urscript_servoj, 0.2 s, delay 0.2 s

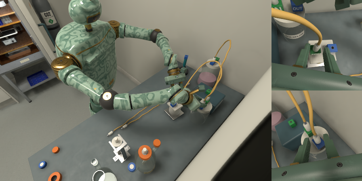R joints 90 15 -74 50 96 -47 -1, 777 -55 187, 61 52 -59, 66 -76 1, 32. L joints 92 22 -87 81 84 -51 30, 658 -12 148, 48 -54 -69, -74 -67 0, 32. Torso joints 270. Base. Camera 687 -574 772, -33 59 -74, 90 43 -6
servoj([1.5754, 0.2634, -1.2929, 0.8652, 1.6753, -0.8207, -0.0119]) # right
rq_move(181) # right
servoj([1.5994, 0.3802, -1.5131, 1.4118, 1.4586, -0.8866, 0.5165]) # left
rq_move(181) # left
set_torso([0.270])
set_base([0.000, 0.000, 0.0000])

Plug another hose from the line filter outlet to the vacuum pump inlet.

servoj([1.5957, 0.6338, -1.3592, 1.4388, 1.5639, -0.8464, 0.3168]) # right
servoj([1.7435, 0.5028, -1.5066, 1.5936, 1.6649, -1.1016, 0.5955]) # left
set_base([0.000, 0.000, -0.0002])
